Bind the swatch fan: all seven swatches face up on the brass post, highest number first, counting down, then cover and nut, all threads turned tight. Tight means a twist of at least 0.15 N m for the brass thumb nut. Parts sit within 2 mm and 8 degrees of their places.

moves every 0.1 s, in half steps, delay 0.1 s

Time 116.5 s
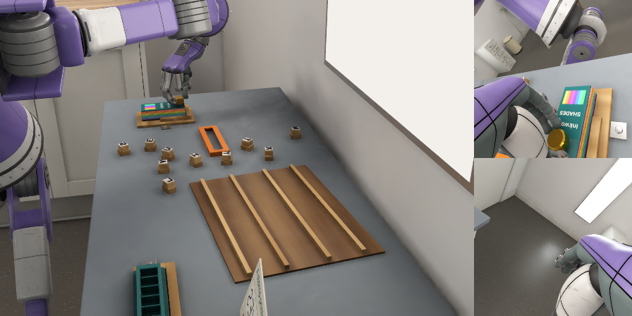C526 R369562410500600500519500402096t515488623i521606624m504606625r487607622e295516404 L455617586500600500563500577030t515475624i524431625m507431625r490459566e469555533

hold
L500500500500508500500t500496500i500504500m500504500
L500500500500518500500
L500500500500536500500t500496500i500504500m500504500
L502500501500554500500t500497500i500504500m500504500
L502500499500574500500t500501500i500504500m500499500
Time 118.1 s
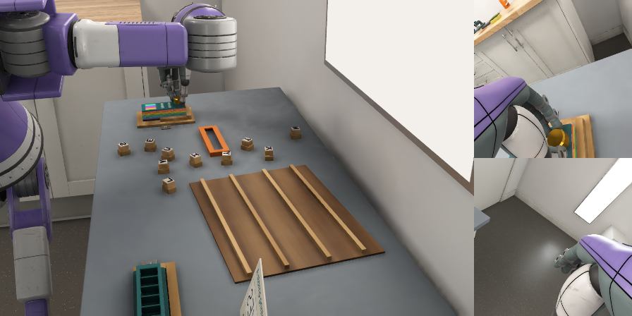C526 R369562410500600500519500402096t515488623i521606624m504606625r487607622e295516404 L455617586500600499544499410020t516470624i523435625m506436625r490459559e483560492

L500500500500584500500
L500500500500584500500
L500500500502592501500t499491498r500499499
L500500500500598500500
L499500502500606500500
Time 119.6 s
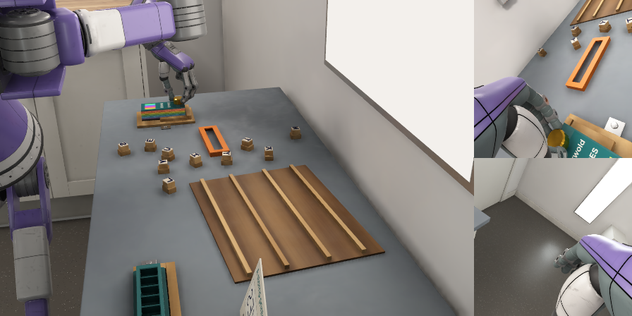C526 R369562410500600500519500402096t515488623i521606624m504606625r487607622e295516404 L455617586500600500408500539020t515470624i523435625m506436625r490457556e466557537

hold
L501500498500486500500t500494499i500503500m500503499
L501500498500468500500t500499500i500501500m500501500
L501500498502448501500t500501500i500499500m500499500
L500500500502432501500t501501500i500498500m500498500
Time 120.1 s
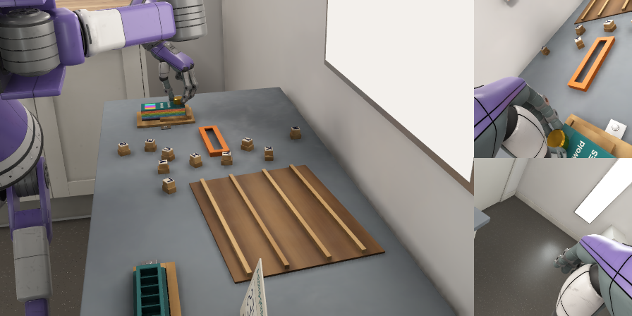C526 R369562410500600500519500402096t515488623i521606624m504606625r487607622e295516404 L455617586500600500403500523021t514472625i524435625m506435625r490457556e468557534

L500500500500414500500t501502500i500497500m500498500
L501500498500402500500t501502500i500497500m500498500
L501500498500398500500i500499500m500498500
L501500498500396500500t500502500m500498500r500501504
L500500500500398500500i500499500r500501505
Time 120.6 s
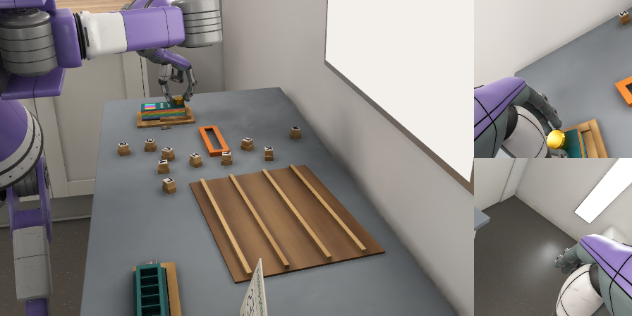C526 R369562410500600500519500402096t515488623i521606624m504606625r487607622e295516404 L455617586500600499420500440027t515474625i524432625m506432625r490458556e478557516

L502500501500398500500i500499500m500499500r500501505
L502500499501402502500r500501505
L502500499501404502500r500501505e512514418
L502500501501410502500
L504500501499416502500
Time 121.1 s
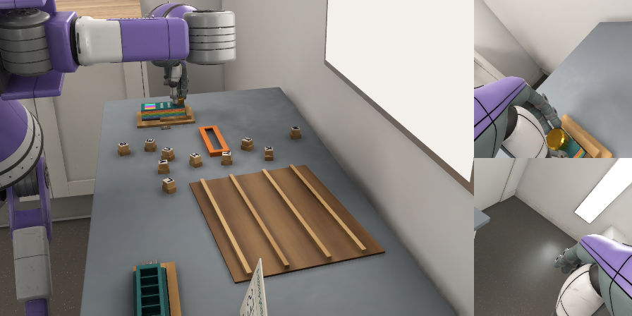C526 R369562410500600500519500402096t515488623i521606624m504606625r487607622e295516404 L455617586501600499502499400029t514475625i524431625m506431625r490460565e483560494

L504500501500422500500
L503498503500420500500
L501498502499420502500
L499500502501414502500
L499500502502406501500
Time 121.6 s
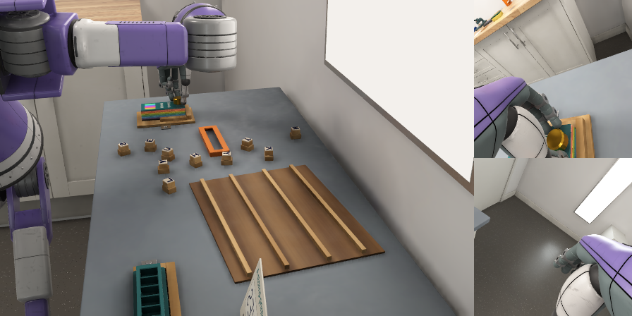C526 R369562410500600500519500402096t515488623i521606624m504606625r487607622e295516404 L455617586500600499570499428029t514475625i524431625m506431625r490460566e483560495

L499500502500400500500
L499498504500396500500
L498500501500396500500
L498500501500394500500
L500500500498400499500
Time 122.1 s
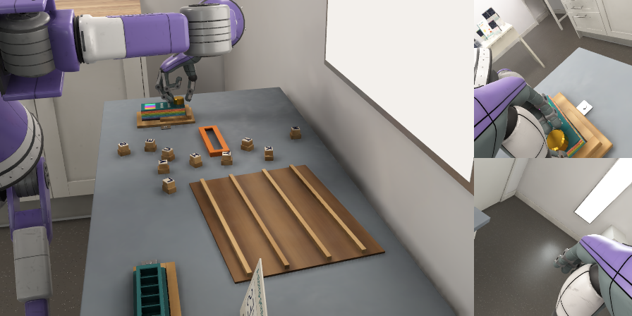C526 R369562410500600500519500402096t515488623i521606624m504606625r487607622e295516404 L455617586500600501600500506029t514475625i524431625m506431625r490460566e479558512

L500502500499408498500
L498502499499426498500
L498502499499446498500
L500502500499468498500
hold
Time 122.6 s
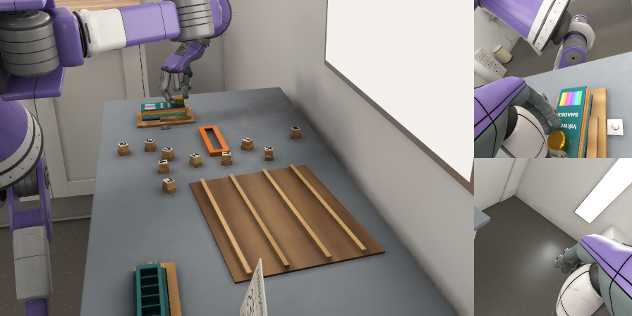C526 R369562410500600500519500402096t515488623i521606624m504606625r487607622e295516404 L455617586500600500566500575029t514475625i524431625m506431625r490460566e469556533

hold
L500500500500500500500
L500500500
hold
L500500500500504500500t501494500i500504500m500505500
L500500500500510500500
L500500500500524500500t500494500i500505500m500506500
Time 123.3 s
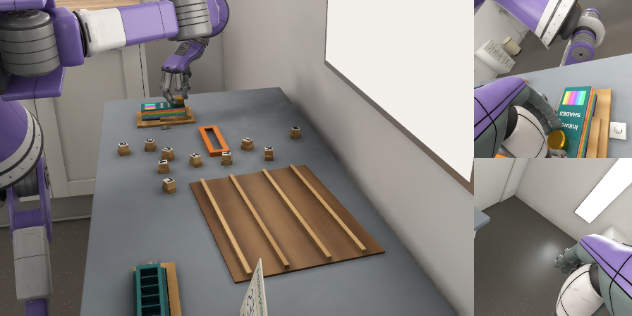C526 R369562410500600500519500402096t515488623i521606624m504606625r487607622e295516404 L455617586500600500566500575023t515472625i524434625m506434626r490460566e469556533

L500500500500540500500t500500499i500505500m500501500
L502502501501560498500t500500499i500502500
L502502501502578499500t500494499m500503499
L502500499502592501500t500489498i499502499m500505498r500500497
L502500499501596502500t501486497i499505498m500507497
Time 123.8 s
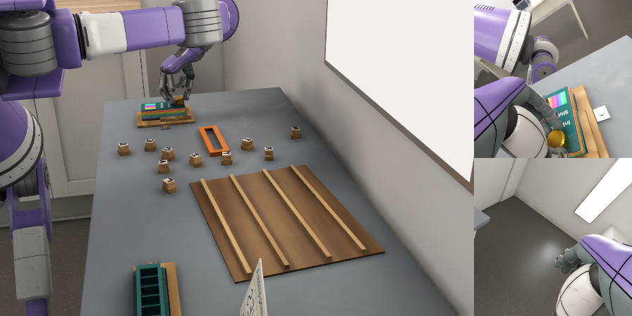C526 R369562410500600500519500402096t515488623i521606624m504606625r487607622e295516404 L455617586501600500597499523020t516471624i524435626m506435626r490460565e477557517

L500500500499598502500t500488497r500500497
L500500500500600500500r500500497
L501500498502598501500
L501500498502598501500r500500497e508516431
L500500500502594501500
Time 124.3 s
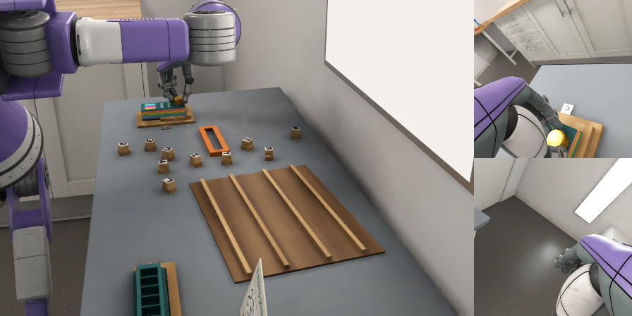C526 R369562410500600500519500402096t515488623i521606624m504606625r487607622e295516404 L455617586501600499577499437020t515470624i524435625m507435625r490460560e483560496

L500500500502586501500r500499497
L500500500499580502500
L500500500499580502500
L500500500500580500500r500499498
L500500500500584500500
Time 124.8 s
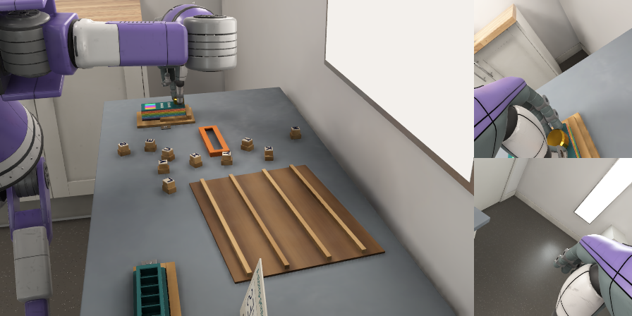C526 R369562410500600500519500402096t515488623i521606624m504606625r487607622e295516404 L455617586500600499511499401020t515470624i524435625m507435625r490458557e483560494

L500500500500592500500
L499500502500598500500
L499500502500598500500
L500500500501602498500
L500502500501602498500
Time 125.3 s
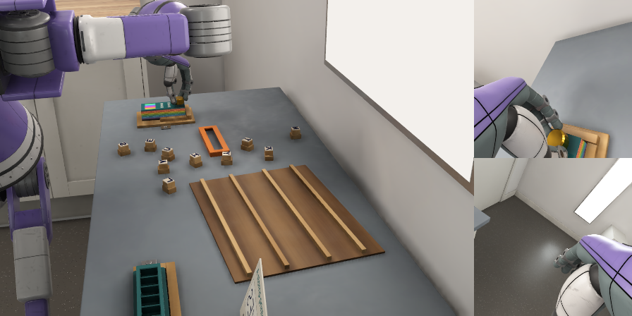C526 R369562410500600500519500402096t515488623i521606624m504606625r487607622e295516404 L455617586499600500429500430020t515470624i524436625m507435625r490458556e479558514

L499502502498600499500
L500500500498600499500
L500500500498598499500
L500502500498590499500
L500502500498574499500
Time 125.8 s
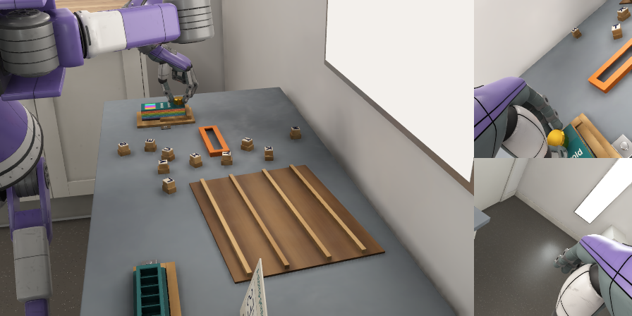C526 R369562410500600500519500402096t515488623i521606624m504606625r487607622e295516404 L455618586500600500401500513020t516470624i524436625m507435625r490458556e469557533

L500500500500554500500
L500500500500532500500t499490497m500506498r500499500
L500500500500514500500t499492498i499504499m500505499
hold
hold
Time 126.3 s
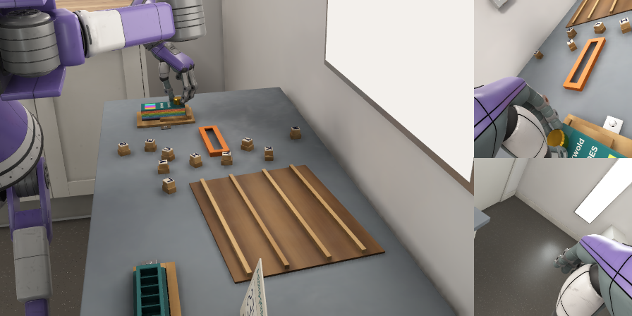C526 R369562410500600500519500402096t515488623i521606624m504606625r487607622e295516404 L455617586500600500408500540020t515470624i524435625m507435626r490457556e466557537

L500502500500484500500t500495499i500502500m500503499
L500502500500466500500t500499500i500501500m500501500
L500500500500448500500t500501500i500499500m500499500
L500502500500432500500t501502500i500498500m500498500
L502502499500416500500t501502500i500498500
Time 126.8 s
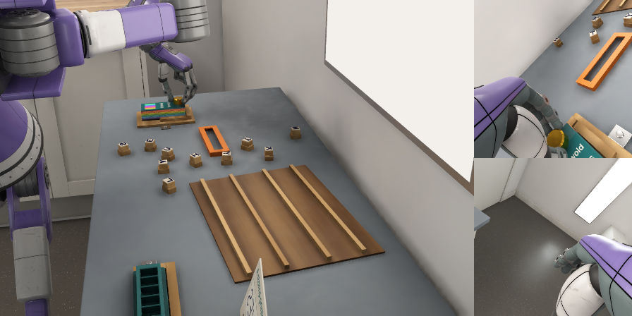C526 R369562410500600500519500402096t515488623i521606624m504606625r487607622e295516404 L455618586500600500400500504023t514472625i524434625m507433626r490457556e469557532

L502500499500400500500t501502500i500497500m500497500
L501498498500396500500t500503500
L501498498500396500500i500499500
L500500500500398500500r500502504
L500500500500396500500m500500499r500501505
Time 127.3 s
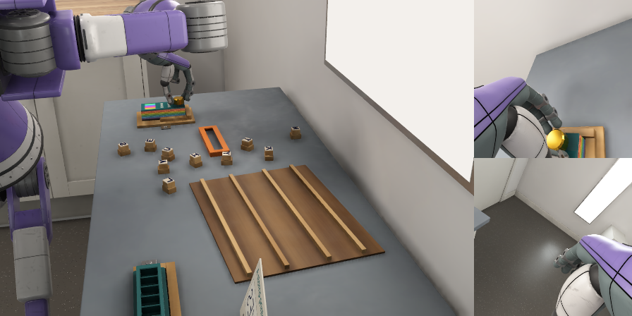C526 R369562410500600500519500402096t515488623i521606624m504606625r487607622e295516404 L455618586500600500440500420030t515476625i524431625m507431626r490457557e480558511

L502500499499400502500r500501505
L502500499499406502500i500499500r500501505
L502500501501412502500r500501505
L504500501501418502500r500501504
L504500501499420502500
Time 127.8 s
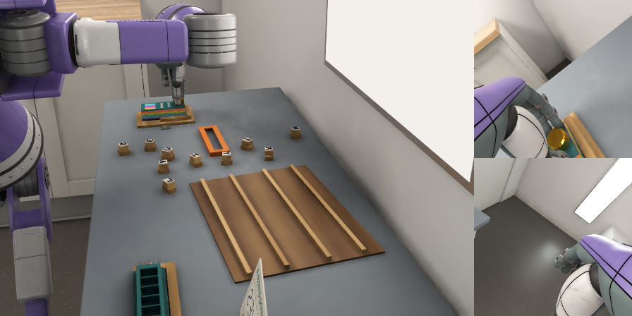C526 R369562410500600500519500402096t515488623i521606624m504606625r487607622e295516404 L455618586501600499525499403030t515476625i524431625m507431625r490459565e483559493

L503500503499422502500
L503498503502420501500
L501500502502414501500
L499500502500404500500
L498498501500398500500
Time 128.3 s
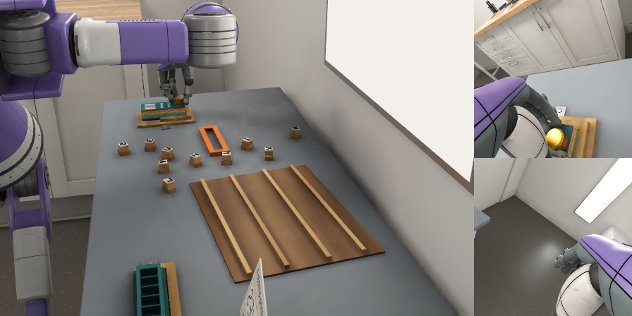C526 R369562410500600500519500402096t515488623i521606624m504606625r487607622e295516404 L456618586501600500587499451030t515476625i524431625m507431625r490460566e482559499

L498498501500396500500
L499500502500396500500
L499502502498396499500
L498502501498400499500
L498500501499408498500
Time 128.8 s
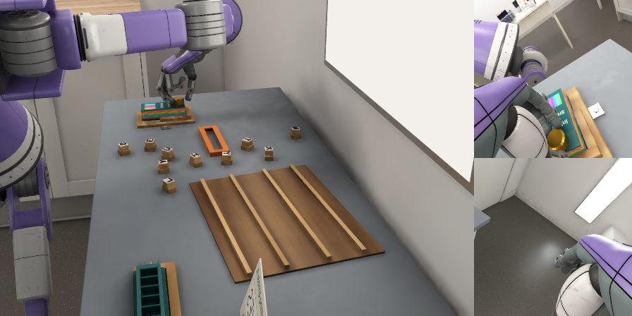C526 R369562410500600500519500402096t515488623i521606624m504606625r487607622e295516404 L455617587499600500593500536030t515476625i524430625m507431625r490460566e477557518

L500502500499426498500e462490564
L500502500499448498500
L500500500501470498500
hold
hold
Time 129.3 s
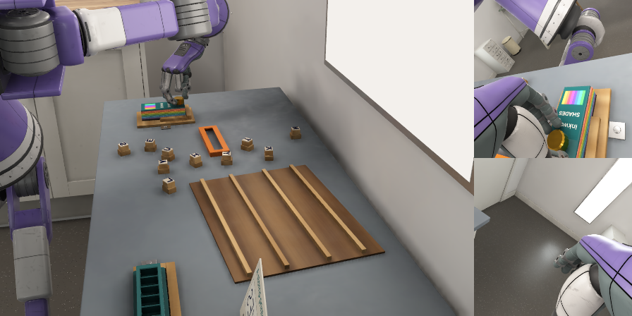C526 R369562410500600500519500402096t515488623i521606624m504606625r487607622e295516404 L455617587500600500564500577030t515476625i524430625m507431625r490460566e469556533

Lt500498500i500501500
L500502500500506500500t500494500i500505500m500505500
L500502500500516500500t500494500
L500500500500532500500t500494500i500505500m500505500
L502500499500550500500t500500499i500505500m499500500
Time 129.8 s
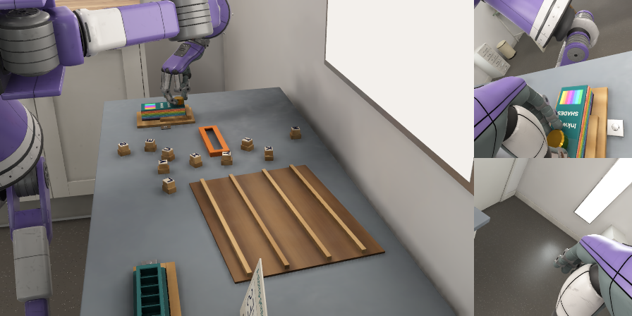C526 R369562410500600500519500402096t515488623i521606624m504606625r487607622e295516404 L455617587500600500573500568022t515471625i524435626m507434625r490460566e471556531

L502500499500570500500t500497499i500501500m500501500
L502500501500586500500t500493498i499503499m500503499r500500499
L502500501500594500500t500488497i499505498m500505498r500500497
L501500498502600501500t500487497i499506498m500506498
L501500498502600501500r500500497
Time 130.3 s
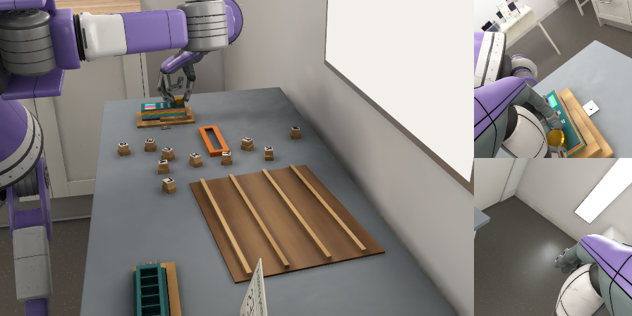C526 R369562410500600500519500402096t515488623i521606624m504606625r487607622e295516404 L455618586501600500600499496020t515470624i524436625m506435625r490460564e480558510

L501500498501598502500r500500497
L500500500502598501500i499506498r500500497e511514428
L500500500502594501500r500500497
L500498500502590501500
L498500499499582502500r500499497
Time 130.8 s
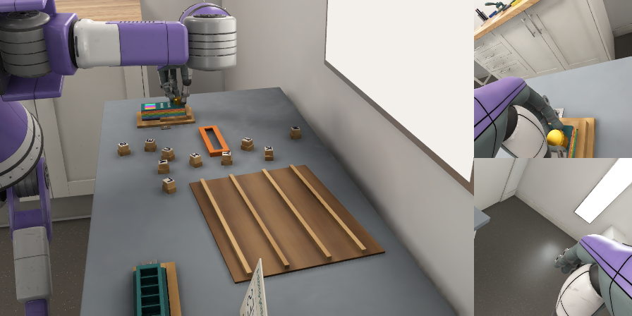C526 R369562410500600500519500402096t515488623i521606624m504606625r487607622e295516404 L455618586501600500558499419019t515470625i524436625m507435625r490460559e483560493

L498500499499578502500
L498500499500580500500
L500500500500582500500r500499499
L500500500500588500500
L500500500500594500500
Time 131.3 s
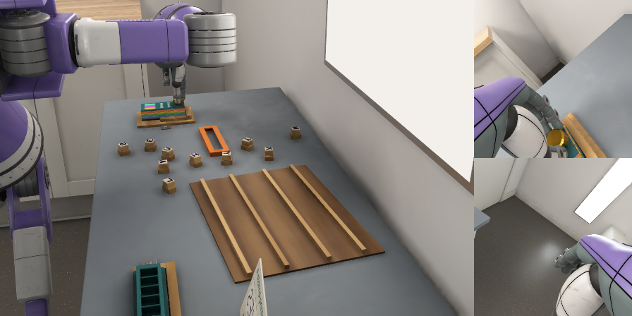C526 R369562410500600500519500402096t515488623i521606624m504606625r487607622e295516404 L455618586499600499486499401019t515470625i524436625m507435625r490458557e482559498

L499500502501600498500r499499499
L499500502499600498500
L500500500498602499500
L500500500498600499500
L502500501498600499500
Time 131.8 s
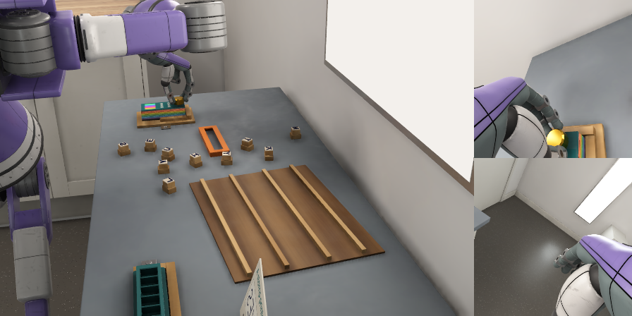C526 R369562410500600500519500402096t515488623i521606624m504606625r487607622e295516404 L455618586499600501417499445019t515470625i524436625m507435625r489457556e478558517

L500500500496598499500
L500500500496592499500e460490563
L500500500498582499500
L500500500499564498500
L501500498498542499500
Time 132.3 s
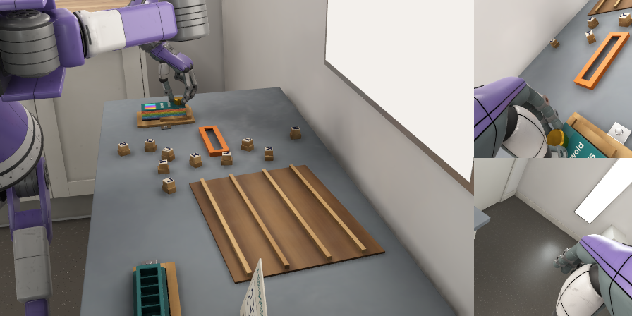C526 R369562410500600500519500402096t515488623i521606624m504606625r487607622e295516404 L455618586500600500405500530019t515470625i524436625m507435625r489457556e467557536

L501500498500522500500t500490497i499505499
Lt500492498i499504499m500505498
L500500500
L500500500498500499500
hold
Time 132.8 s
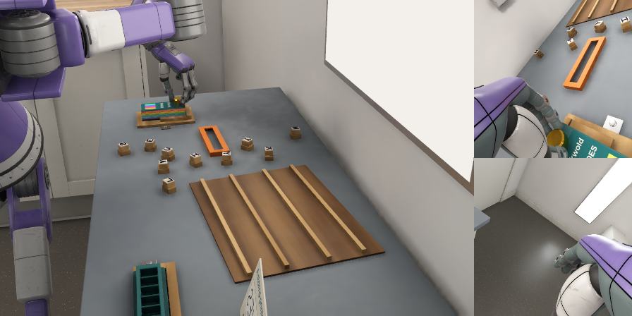C526 R369562410500600500519500402096t515488623i521606624m504606625r487607622e295516404 L455618586500600500408500539020t515470625i524436625m507435625r489457556e466557537

Lt500493498i499503499m500503499
L500500500500486500500t500497500i500501500m500501500
L500500500500470500500t500501500i500499500m500499500
L500500500500452500500i500499500m500499500
L500500500500434500500t501502500i500498500m500498500
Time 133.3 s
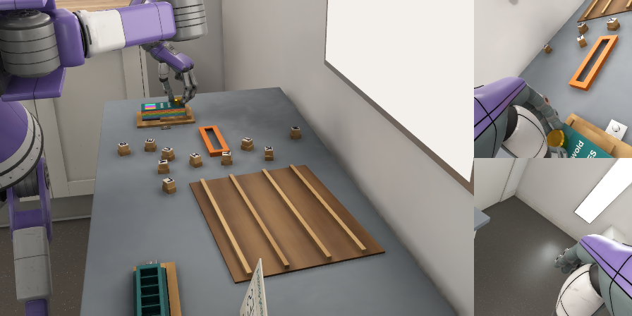C526 R369562410500600500519500402096t515488623i521606624m504606625r487607622e295516404 L455618586500600500402500519023t514472625i524435625m507434626r489457556e468557535

L501500498502414501500t501502500i500497500m500498500
L502500499502402501500t501504500i500496500m500497500
L502498499500400500500i500498500r500501502
L500498500500398500500t500502500m500499500r501502506
L500500500500396500500r501502508
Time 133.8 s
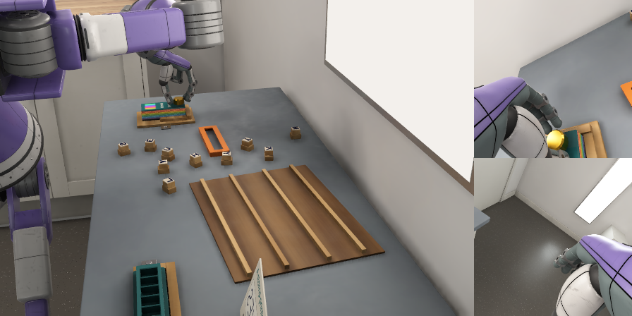C526 R369562410500600500519500402096t515488623i521606624m504606625r487607622e295516404 L455618586500600500425500434030t515476625i524431625m507430626r490458558e478558516

L501500498500398500500
L502500499499402502500r500501504
L502500501499404502500
L502500501499412502500r500500502
L504500501501420502500
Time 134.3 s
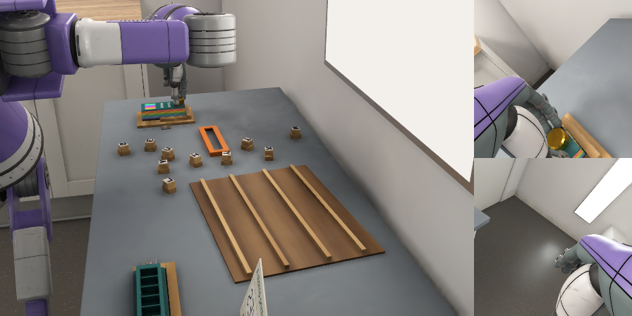C526 R369562410500600500519500402096t515488623i521606624m504606625r487607622e295516404 L455618586501600499507499400030t515476625i524431625m507430626r490460565e483560495

L504500501501422502500
L504500501500424500500
L501500502500422500500
L501500502500416500500
L499500502500404500500
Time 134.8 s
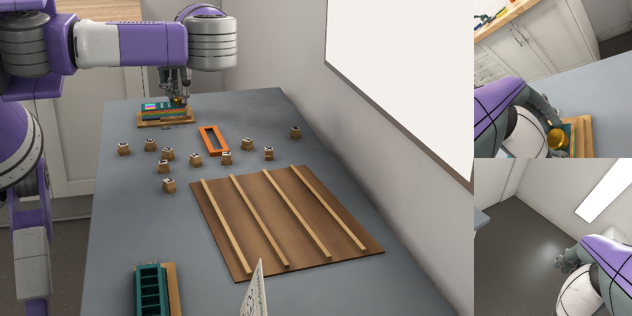C526 R369562410500600500519500402096t515488623i521606624m504606625r487607622e295516404 L456618586501600499574499432030t515476625i524431625m507430626r490460566e483560495

L499498502499396502500
L499498502499396502500
L498500501500394500500
L498500501500398500500
L498500501500400500500
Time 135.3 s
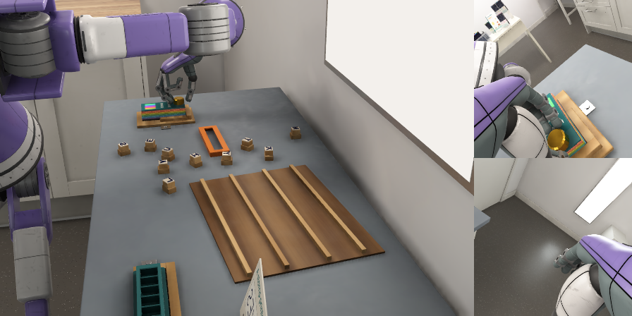C526 R369562410500600500519500402096t515488623i521606624m504606625r487607622e295516404 L455617586500600500597500523030t515476625i524431625m507430626r490460566e477558517

L499502502499406498500
L500502500499422498500
L500502500499444498500
L501502498499464498500
hold
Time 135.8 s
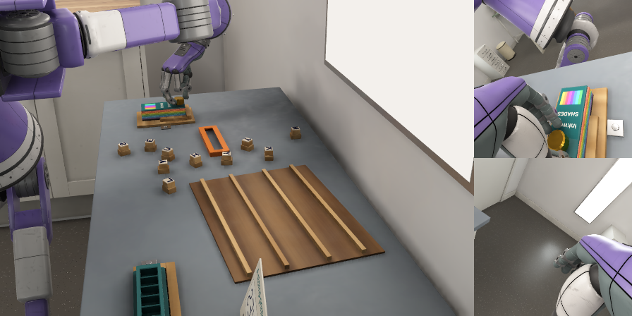C526 R369562410500600500519500402096t515488623i521606624m504606625r487607622e295516404 L455617587500600500564500577030t515476625i524431625m507430626r490460566e469557533

hold
hold
L499500502500506500500t500496500i499503500m500503500
L499500502500516500500t500493500i499505500m500506500
L500500500500534500500i500505500
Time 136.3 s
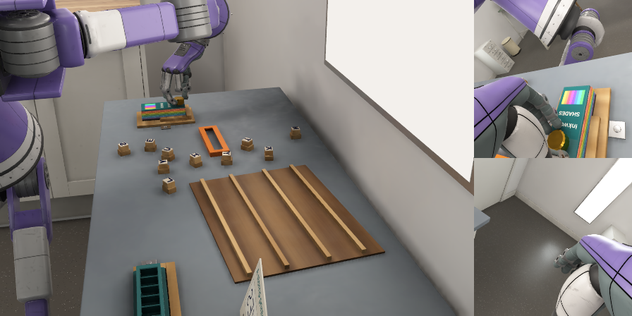C526 R369562410500600500519500402096t515488623i521606624m504606625r487607622e295516404 L455617587500600500568500574024t516473625i523434625m507433626r490460566e469557532

L501500498500550500500t499494500i500505500m500506500
L501500498500568500500t499497499i500501500m500502499
L502500501502584501500t500492498i499503499m499503499r500500499
L502502499502594501500t500488496i499504498m499505497r500500497
L501500498500600500500t500487496i499506498m500506497
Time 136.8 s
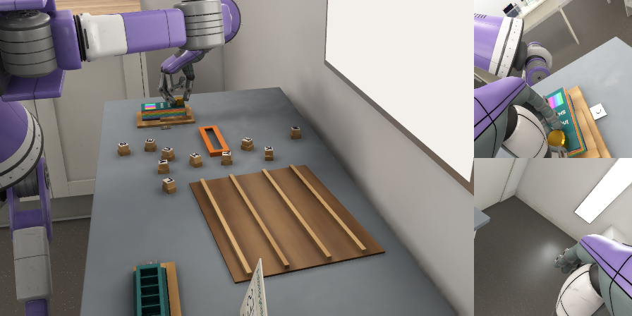C526 R369562410500600500519500402096t515488623i521606624m504606625r487607622e295516404 L455618587501600500599499514020t516470625i523435625m506435626r490460565e478558515

L501500498500600500500r500500497
L500500500502600501500r500500497
L500500500502598501500
L500500500502594501500r500500497
L500498500502586501500
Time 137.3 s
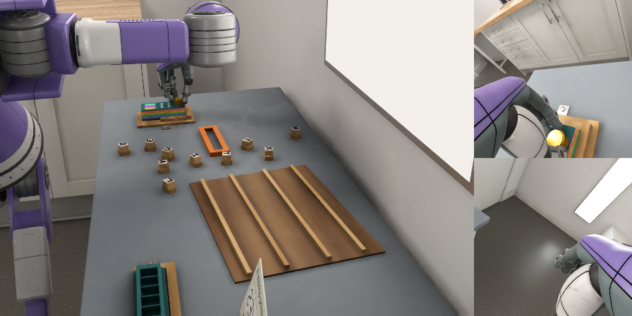C526 R369562410500600500519500402096t515488623i521606624m504606625r487607622e295516404 L455618586501600500571499430019t516470624i524436625m507435625r490459560e483559495

L500498500501580502500r500499497
L500500500501578502500
L500500500500578500500
L500500500500580500500r500499498
L500500500500586500500
